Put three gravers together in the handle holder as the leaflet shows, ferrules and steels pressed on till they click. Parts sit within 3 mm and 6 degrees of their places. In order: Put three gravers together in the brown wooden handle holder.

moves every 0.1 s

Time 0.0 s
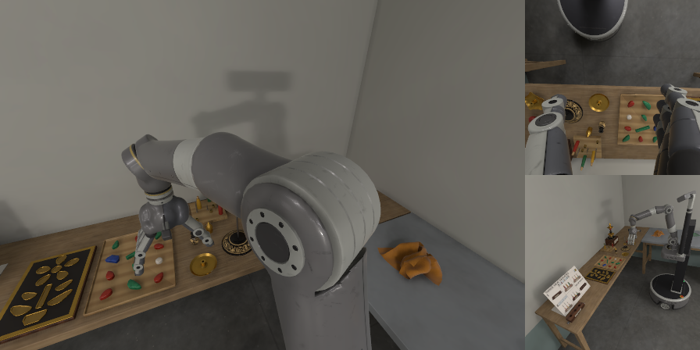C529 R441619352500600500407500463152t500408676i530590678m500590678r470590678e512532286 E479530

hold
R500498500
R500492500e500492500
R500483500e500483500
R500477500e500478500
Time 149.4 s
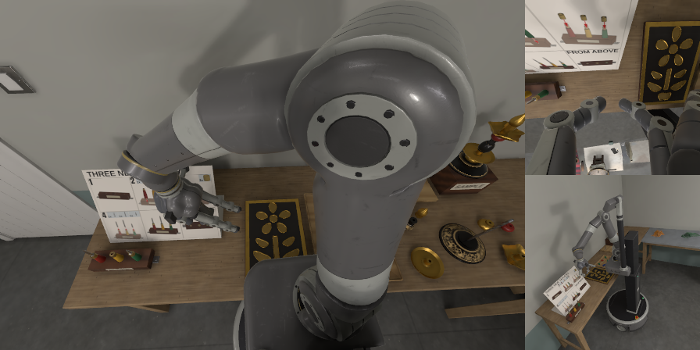C554 R456647315507600500599493493021t500477676i530623658m500521678r470624658e521521280 E494554

R565500519500519499500
R564501520499520499500
R563501521499521499500
R563501522500521499500
R563502524500521498500
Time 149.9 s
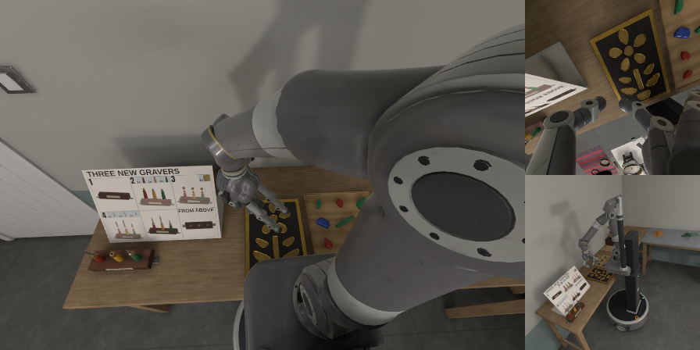C554 R490647326506600496589493455021t500477676i530623658m500521678r470624658e532518266 E494554

R562502525500521498500
R562503527500521499500
R562503527500521499500
R562503527500521498500
R561504528501522498500
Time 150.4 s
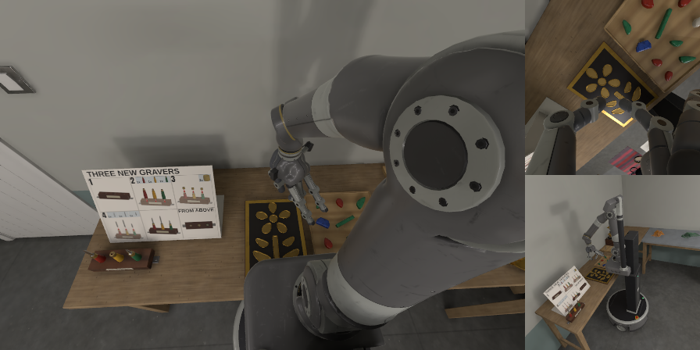C554 R524649340504600493564492424021t500477676i530623658m500521678r470624658e536518268 E494554

R561505528501522498500
R562505528500521499500
R563506527500521499500
R563507526501521498500
R563508524501520498500
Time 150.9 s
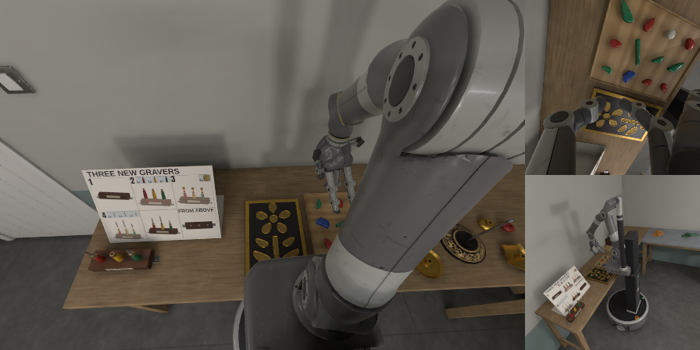C554 R558652355501600492529492405021t500477676i530623658m500521678r470624658e540520283 E494554

R563509523500520499500
R564509523500520499500e522512534
R563510522501519499500
R563510520501518499500
R563511520501517499500
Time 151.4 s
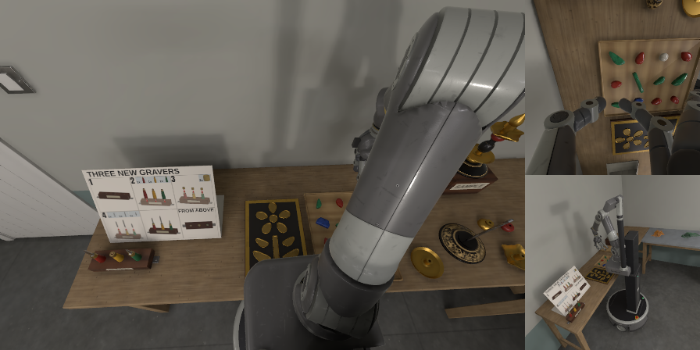C554 R589657365499600492496492400021t500477676i530623658m500521678r470624658e552528302 E494554

R564512520501517499500
R564512518500516499500
R564512518500515499500e532527528
R563513518501513499500e535530524
R564514517501508499500e536534522
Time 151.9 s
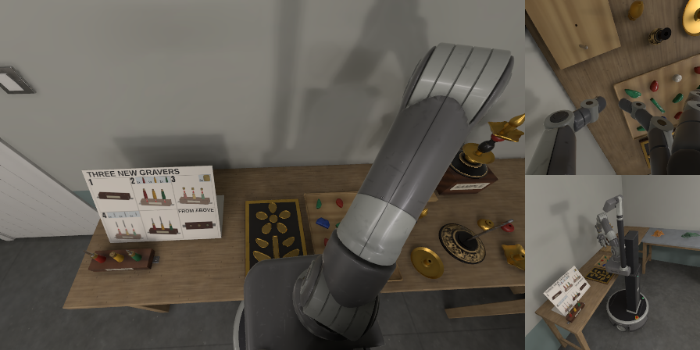C554 R627664376496600492466491406021t500477676i530623658m500521678r470624658e569543319 E494554

R562515517501504499500e536537521
R556518517e534539518
R547522514e530538514
R529522509e520528509
R513518505
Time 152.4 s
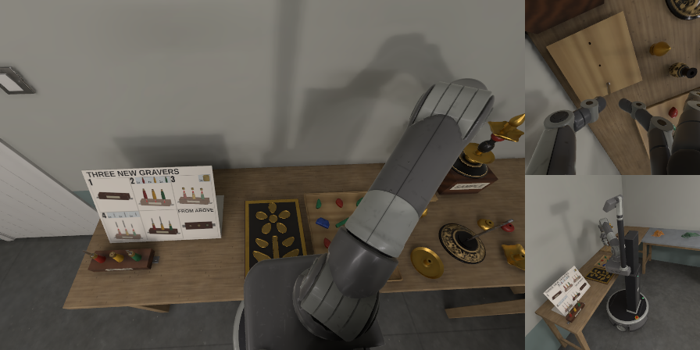C554 R651675383496600492464491407021t500477676i530623658m500521678r470624658e586563328 E494554

R503510502
R500503501
hold
R500500500
hold
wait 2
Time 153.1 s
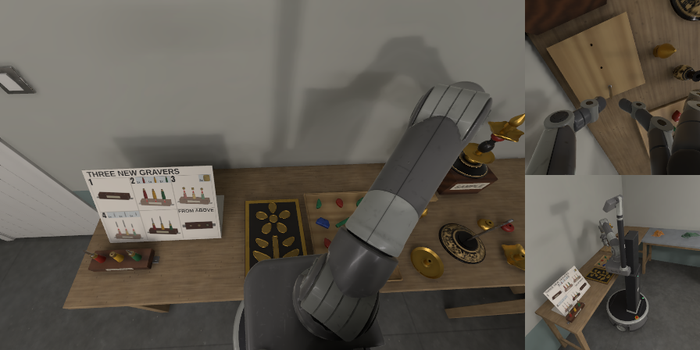C554 R651676383497600493464492407021t500477676i530623658m500521678r470624658e587565329 E494554

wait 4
R500510501
R499521501
R499528500
R500528500
R500525499
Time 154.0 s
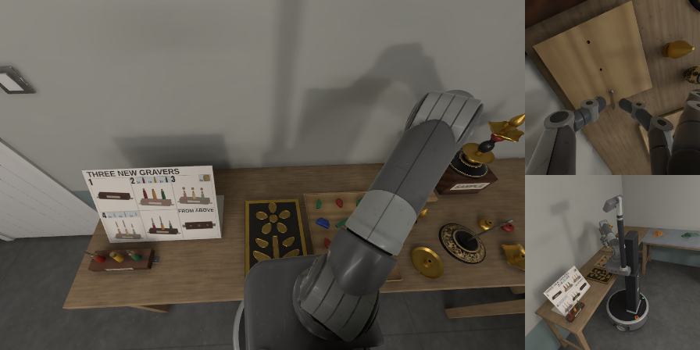C554 R651687384497600492464492407021t500477676i530623658m500521678r470624658e589570331 E494554

R500519500
R500510500
hold
hold
Rt500504500m500496500
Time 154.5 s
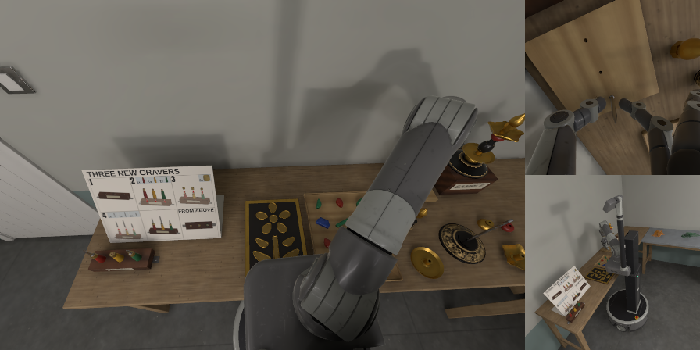C554 R651692384497600493464492407021t500477676i530623658m500521678r470624658e590573332 E494554

Rt500505500
Rm500495500
Rt500505500m500495500
Rt500505500m500495500
Rm500495500
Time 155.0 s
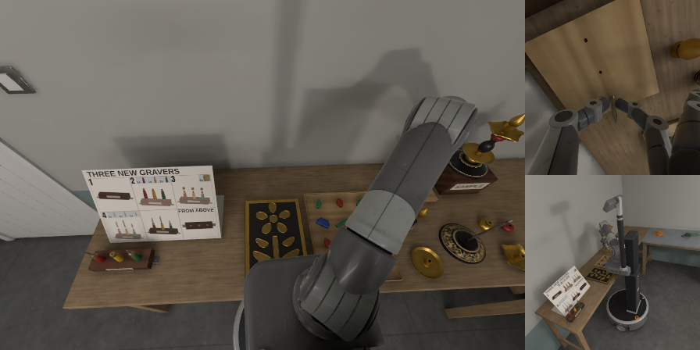C554 R651692384497600493464492407007t500484676i530623658m500514678r470624658e590573332 E494554

Rt500505500m500495500
Rt500505500m500495500
Rt500502499i500501499m500496498
Rt500506497i500498502m500488494r500498502
Rt500511494i500494505m500481490r500494505
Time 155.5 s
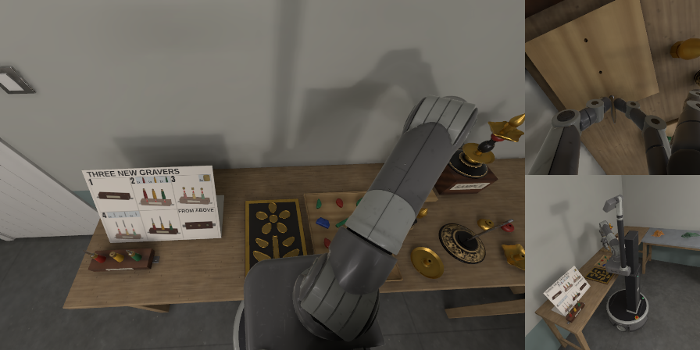C554 R651692384497600493464492407003t500486676i530623659m500512678r470623658e590573332 E494554

Rt500512494i500491507m500481490r500490508
R500499500t500513494i500490507m500481491r500491507
R500491500t500512495i500493505r500492506
R497482499r500492505
R484477495i500501499r500492505
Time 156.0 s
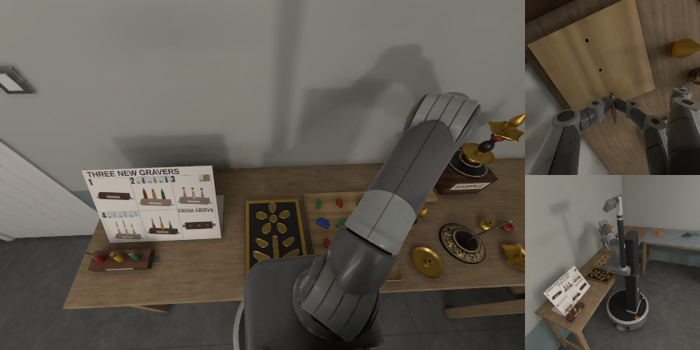C554 R650687383497600493464492407001t500487675i530606671m500511677r470610669e589570332 E494554

R469476491r500492505e480466490
R452479487i500502498r500492505e472459487
R441483484499499500500e465458485
R435486482499496500500
R435488482499492500500
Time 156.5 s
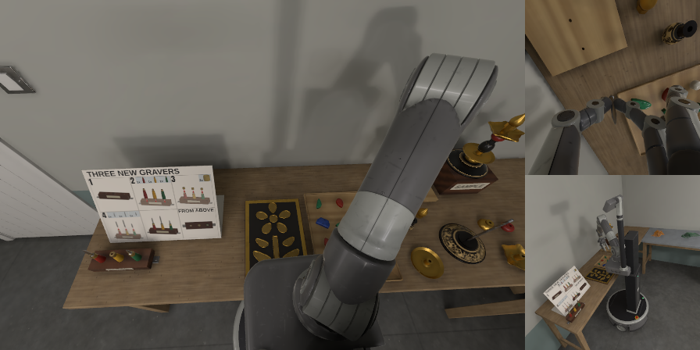C554 R625678376498600493466493406001t500487675i530602674m500511677r470601674e572548324 E494554

R435488482499487501500
R435488482499484501500
R435488482499482501500e472473475
R435489482499480501500e474476473
R436490481499480501500e474479473
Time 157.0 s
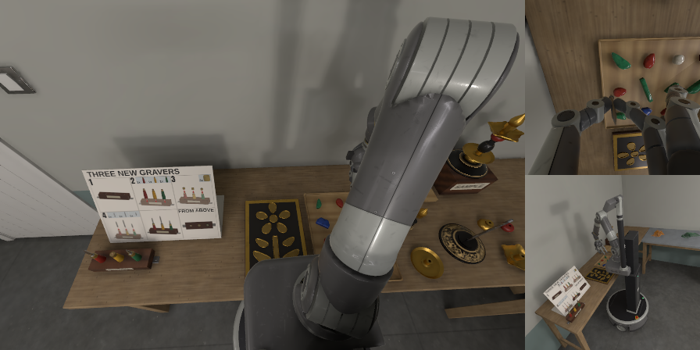C554 R586671365500600493500493400001t500487675i530602674m500511677r470600674e555532310 E494554

R436490480499479500500e474482473
R436490480499479500500e476484472
R436491480499478501500
R436492478499477501500
R436493478499477501500
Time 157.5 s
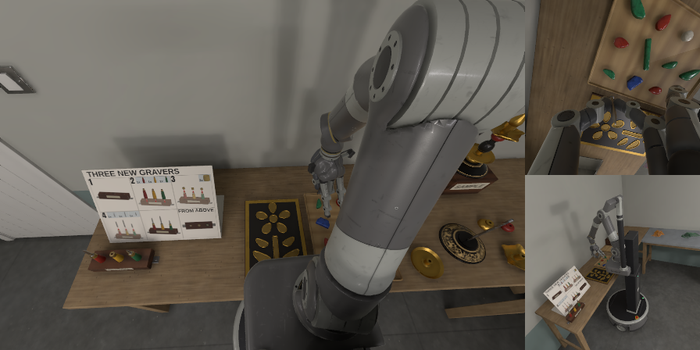C554 R554667354504600493537492407001t500487675i530602674m500511677r470600674e541523294 E494554

R437494477499477501500
R437494477499477501500
R437495476499476501500
R437496476500475501500
R437496476500476501500
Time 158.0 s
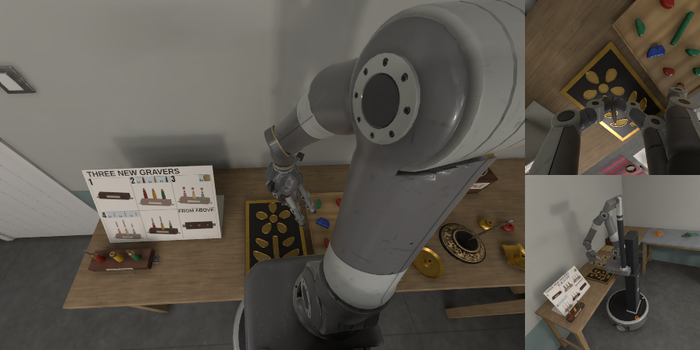C554 R519664341507600495574492434001t500487675i530602674m500511677r470600674e534520282 E494554

R436496476499476501500
R436497476499476501500
R436497477499476501500
R436496478499476501500
R435496480499476501500
